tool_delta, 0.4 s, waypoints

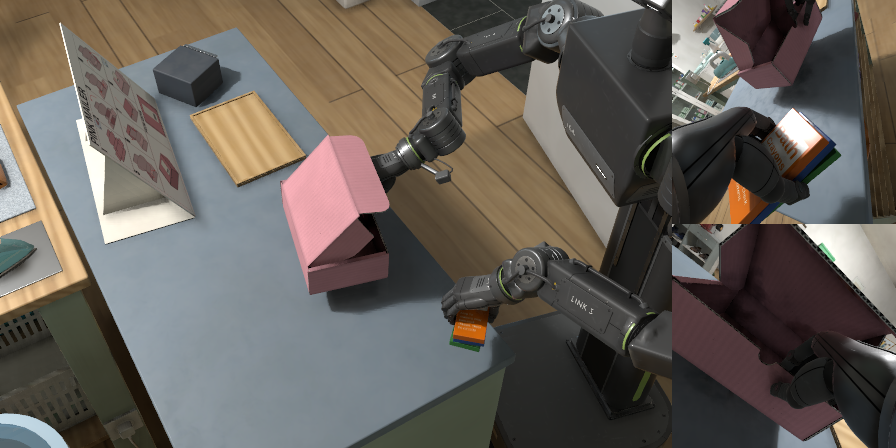R 4 1130 1058, -36 93 -12, -89 -38 -24, 0, tips 13 34 104, 20 44 105, 5 44 105, -8 36 47, -18 35 42. L 180 1139 799, 0 100 0, 93 0 -36, 46, tips 13 -7 105, 18 -66 105, 3 -66 105, -10 -66 102, -23 -63 92. Base. Camera 2089, -4 75 66, 100 5 0

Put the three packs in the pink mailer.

R545500505501500501500t505525488i496484492m499485491r500500500l500500500 L500501500500500500485t500481498i500508499m501507498r500503500l500501500 B500500500
